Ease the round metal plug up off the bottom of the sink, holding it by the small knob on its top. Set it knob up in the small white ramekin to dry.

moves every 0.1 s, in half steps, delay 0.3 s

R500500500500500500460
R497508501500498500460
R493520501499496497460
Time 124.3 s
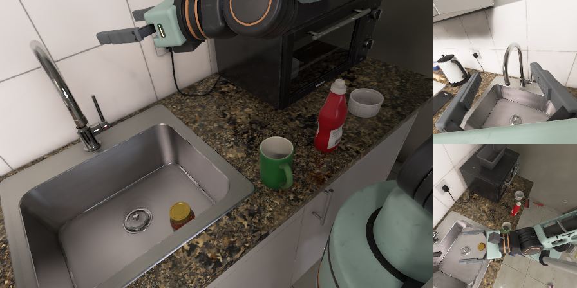C543 R459538366410515540541500591080e596486326

R483544502499494493500
R470570504500490488500
R469576506500488488469
R475562504499490490500e440496496
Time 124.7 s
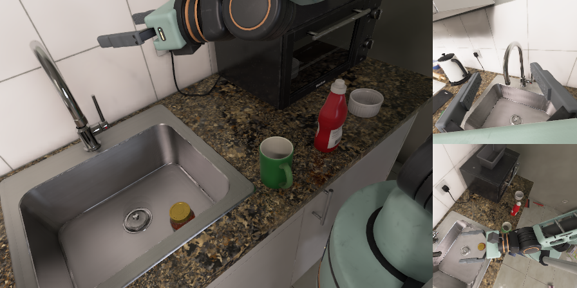C543 R458540367409516539539500592074e595486326

R485542503499494493500e464500512
R490534501498494495500e476502523
R490534501498494495500e478504527
R487536502498496495500e478504527
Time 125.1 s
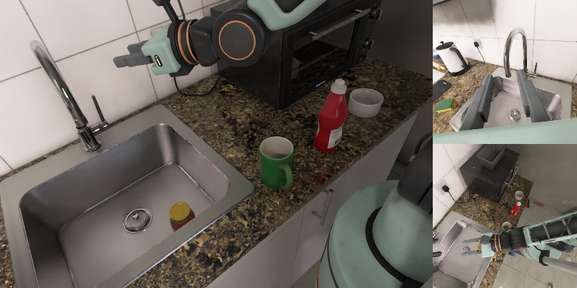C543 R453552367408522533534498594033e583485324

R489534503501496494500e480506532
R487536502501494494500
R482550504499492493500
R478568506499490490500e479532610
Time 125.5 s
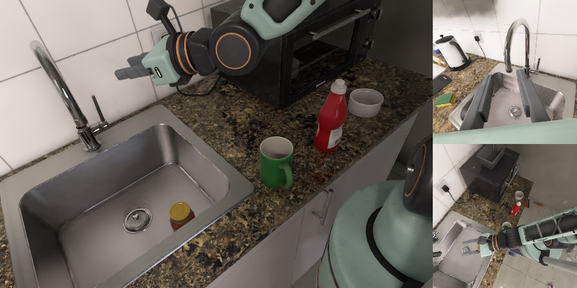C543 R451558368408525530531497595033e579485329

R474582506498488487500e475546630
R468598507499486486500e468564650
R465614505498484483500e458580653
R462630506497482480500e443586638
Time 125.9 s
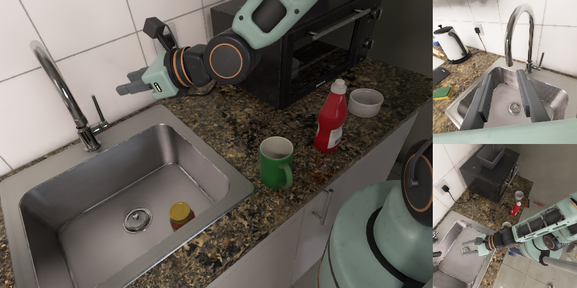C543 R448568368408529526526496597033e575488341

R459634507498480478500e435586612
R459634507498480478500e430584592
R459632507500480479500e435594587
R458632509497480480500
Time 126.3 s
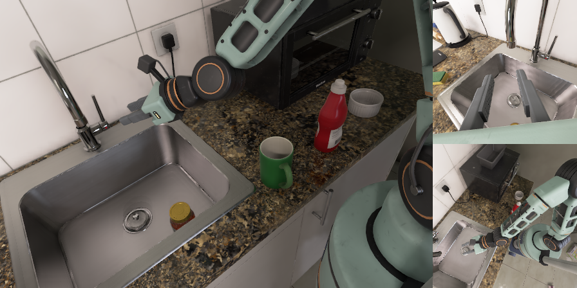C543 R441589370410539516515495599033e568501367

R457630510497480480500
R456628509497480480500
R451626509500480479500
R447624509500480479500
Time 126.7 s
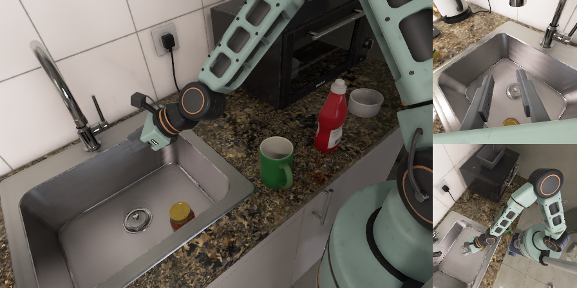C543 R433613372414551505502495600033e556517383

R444618510499480481500
R453594510498486483500
R471560511500492488500e464556512
R484532507499496493500e486538513
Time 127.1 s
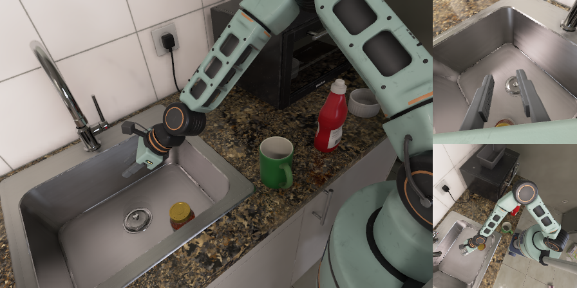C543 R424635373421561494489496599033e543534391

R489524503500496496500e496538516
R486522504499496497500e493536512
R484522500500496496500e493536512
R485520498500496496500e491536511
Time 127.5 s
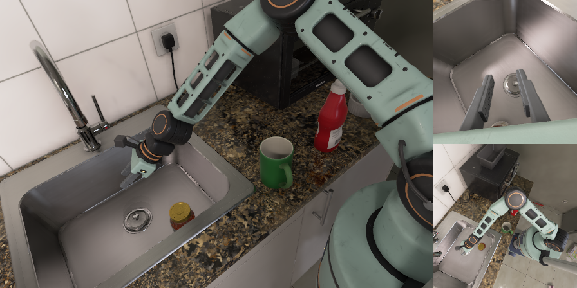C543 R419646375426566489483498599033e535545394

R484522500500496496500e493540512
R485526503500494496500e494548515
R482528504500494496500e494552515
R480538503499492493500e495568518
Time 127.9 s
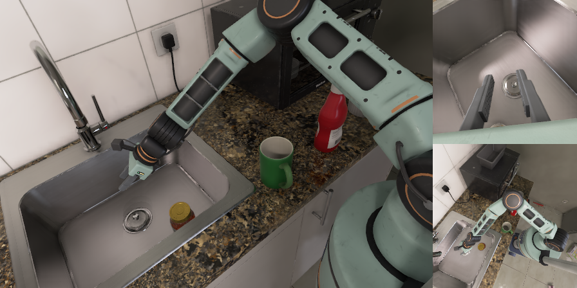C543 R416650375428568487481498598033e534551396

R474546501499492493500e494588519
R475546500499492493500e491590516
R481538501e491568508
R491524500e490536501
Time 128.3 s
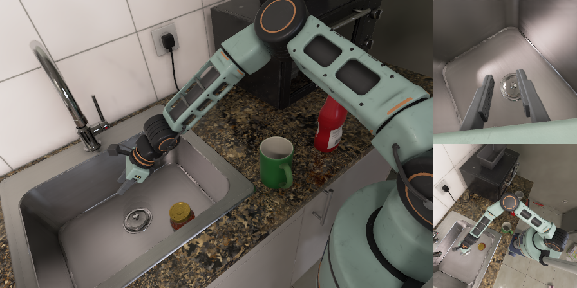C543 R412656376431570484477499597033e533560398

R497510498e492512498
Re498502499
R499502502
R500498500
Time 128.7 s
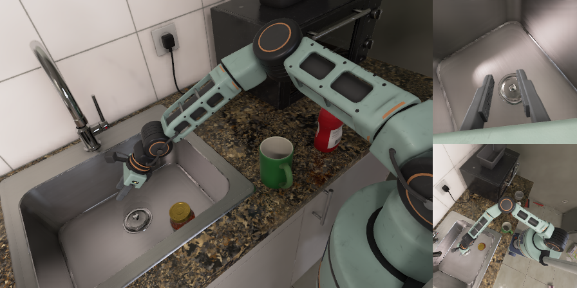C543 R410663376433572482474500597033e532573400

hold
R500504500e498504499
R500516500e498516499
R501532498e498532499
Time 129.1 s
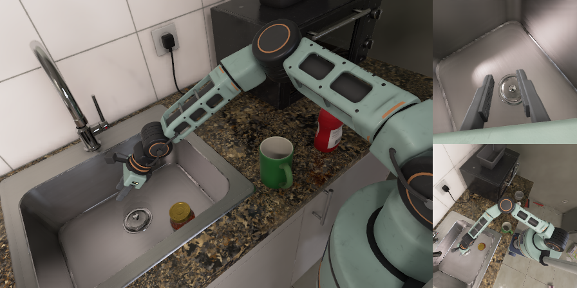C543 R409663376433572482474500597033e531574400

R500546500e500546500
R502560501e498554499
R502560501e498556499
R501558498e500556500
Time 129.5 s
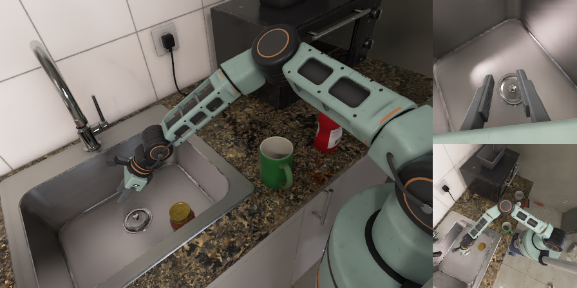C543 R409667376433572482474500597033e531576400

R500550500e500554500
R500550500e500552500
R500550500e500550500
R500544500e500546500
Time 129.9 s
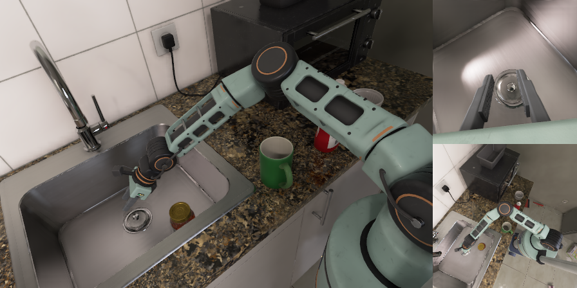C543 R409678376433572482474500597033e531586400

R501544498e500546500
R500540500e500546500
R501534498e504540500
Re502526501
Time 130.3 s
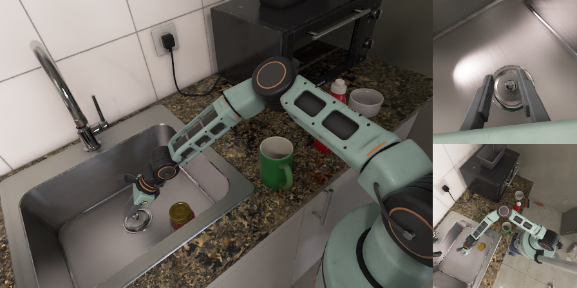C543 R409686376433572482474500597033e531595400

hold
hold
hold
hold
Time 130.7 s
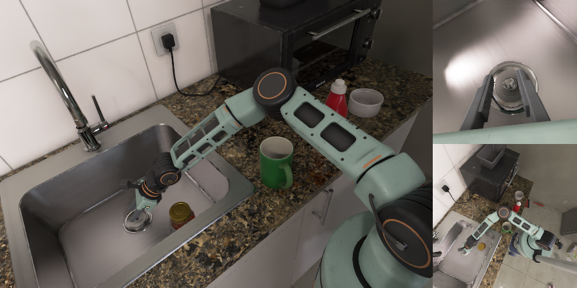C543 R409692376433572482474500597033e531602400

hold
R501504503500502500500
R502508505499506497500e500504500
R501520507e497518501
R502528505499504497500e501526503
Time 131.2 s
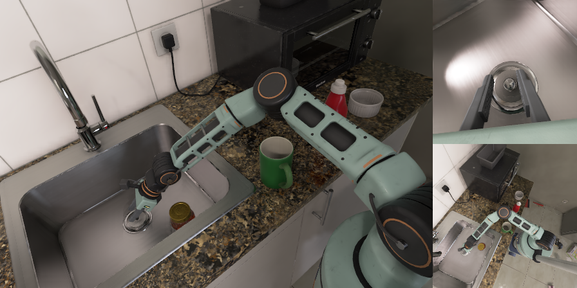C543 R409691376433572482474500597033e531602400

R500530504e501528503
R501524503e499524502
Re502510501
Re502506501
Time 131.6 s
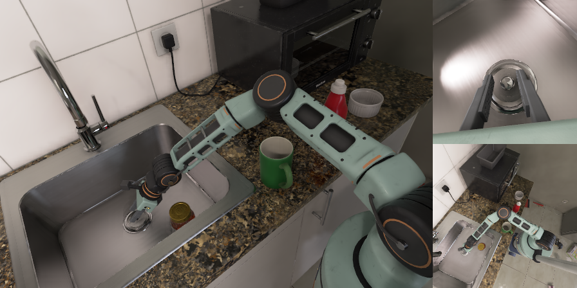C543 R409694377433573484477500597033e531605400

R501500498
R501500498
hold
R500500500502500501467
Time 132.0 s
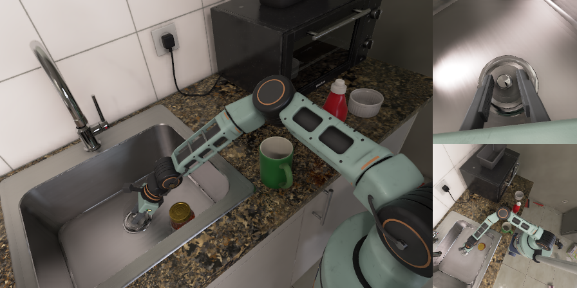C543 R409698377433573484477501597033e531608401

hold
hold
hold
hold
hold
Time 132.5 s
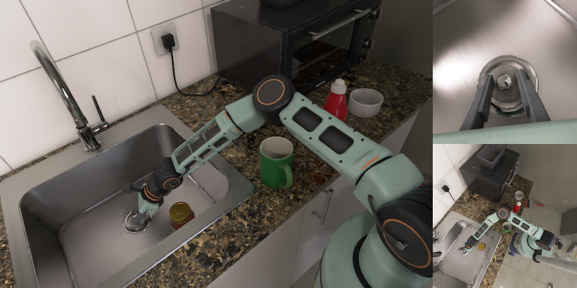C543 R409698377433573485477500597033e531607400

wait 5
R501496498
hold
hold
hold
R500494500
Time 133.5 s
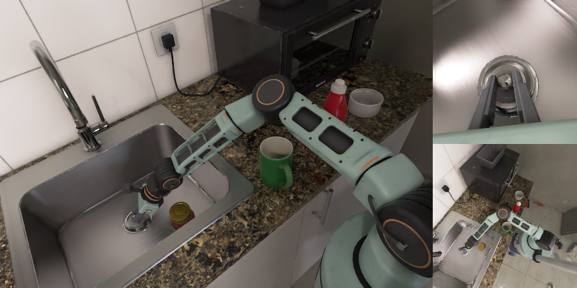C543 R409698377433573485477500597021e530607400

R500486500e503492502
R502470501e504478505
R503454499e503458502
R503444499e502448501
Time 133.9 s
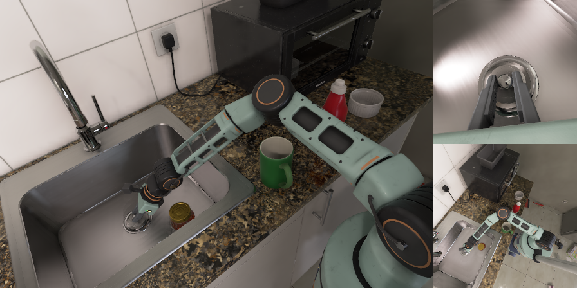C543 R409698377433573485477500597021e530607400

R500436500e502442501
R501438503e503444502
R502438501e502444501
R502446501e500448500
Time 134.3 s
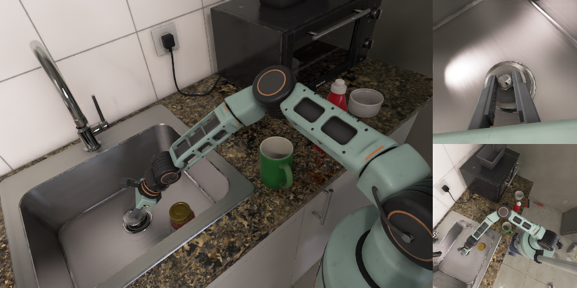C543 R409690377433573485477500597021e531601400

R500454500e500454500
R501454498e498454499
R499456497e498456499
R499454497e498454499
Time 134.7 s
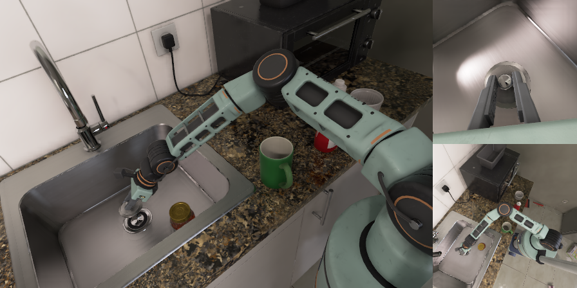C543 R409679377433573485477500597021e531591401

R501452498e500454500
R501452498e500454500
R501456498e500456500
R500454500e500456500
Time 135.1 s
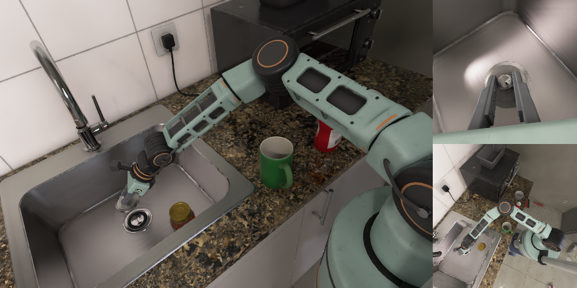C543 R409671377433573485477500597021e531583401

R500458500e500458500
R502468501e498462499
R503482499
hold
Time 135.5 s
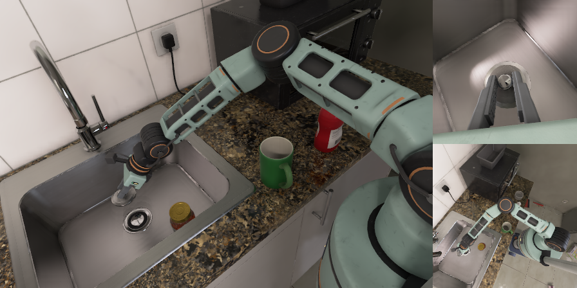C543 R409663377433573485477500597021e531575401

Re500498500
Re502500501
R500496500
hold
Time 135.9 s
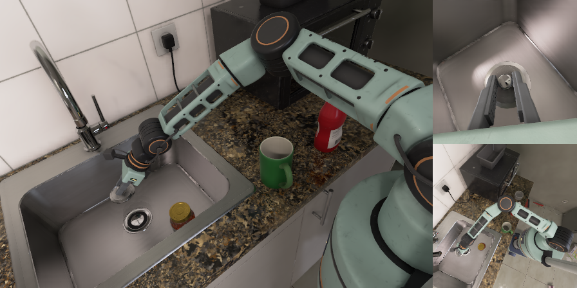C543 R409660377433573485477500597021e531570401

R500496500
R507488499
R511476501
R522462506500502500500
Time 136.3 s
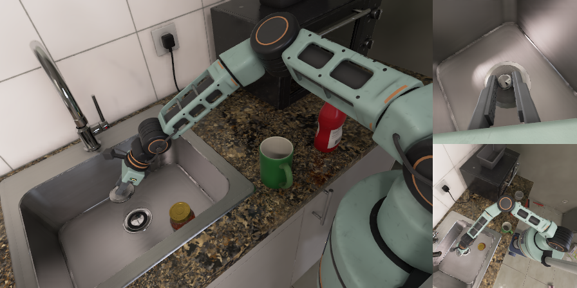C543 R409660377433573485477500597021e531570401

R533444507498504499500
R550424512500512500500
R566414517500520500500
R582408521500524500500
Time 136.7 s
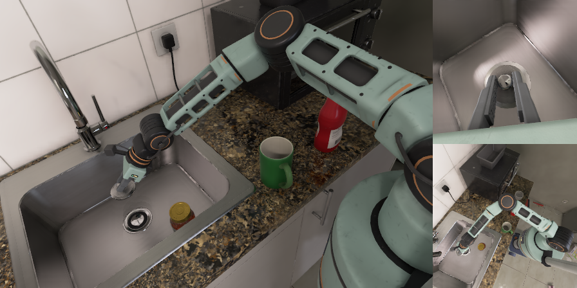C543 R412656378433573485478500598021e533567401

R594408521498526499500
R601410525498528499500
R604414524500528500500
R605418525500528500500
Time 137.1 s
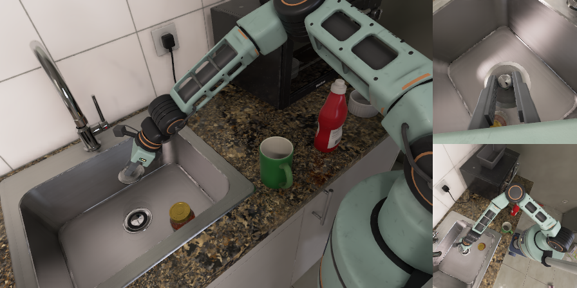C543 R423641381432573493489500599021e543552403

R609420527500528500500
R612424529500528500500
R612426529500528500500
R614430530501528498500
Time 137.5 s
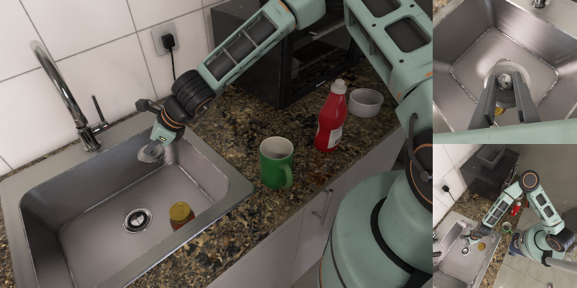C543 R442626385432573505507500600021e562542406

R616432531499530497500
R619436530498530499500
R620438531500528500500
R621440534500528500500e616440437
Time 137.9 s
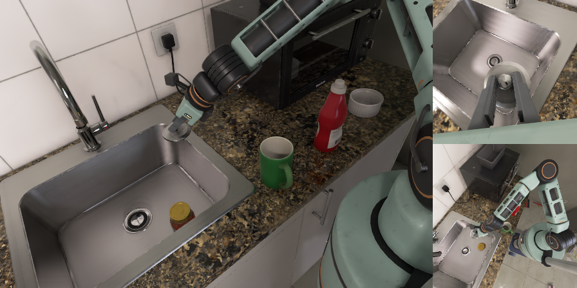C543 R462613391433573516524500597021e583531403

R622442536500528500500e613442426
R622444536498528499500e612446416
R625448536498528499500
R626450537500528500500
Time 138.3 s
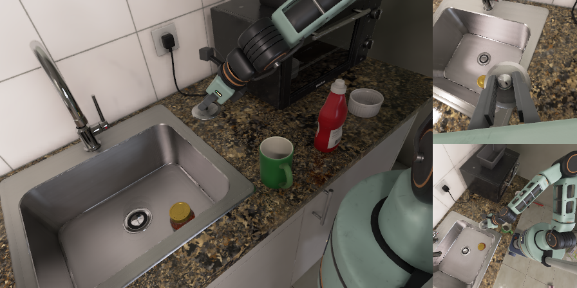C543 R483602396437573528540500591021e603519393

R625454538500528500500e600466391
R626456541500528500500e595480393
R628460542500528500500e591490395
R630464543500528500500e587500398
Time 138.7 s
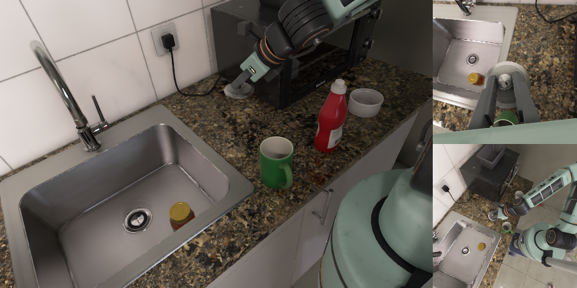C543 R505593403443573538556500583021e623510376

R630468543500528500500e580508403
R630474546500530500500e574516406
R631478548501530498500e567522414
R631484548501528498500e560526421
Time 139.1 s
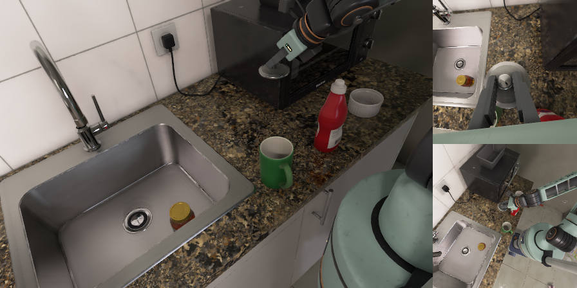C543 R528586410450573547569500572021e640507357

R630490550500528500500e553526426
R631498553500528500500e543524435
R631506553500528500500e534524443
R628518554501528498500e529522457
